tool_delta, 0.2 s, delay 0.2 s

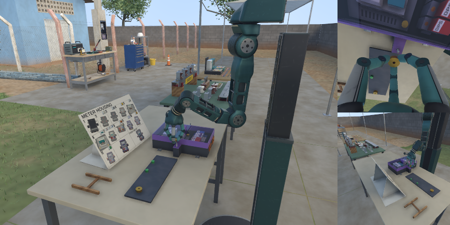R 26 539 1078, 0 100 -1, 80 0 -60, 20, tips 0 -18 151, 17 10 152, -16 9 151. Base. Camera 646, 0 34 94, 100 0 0

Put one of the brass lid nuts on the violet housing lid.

R519503500500500497485t500519490i475485484m524486485 B500500500
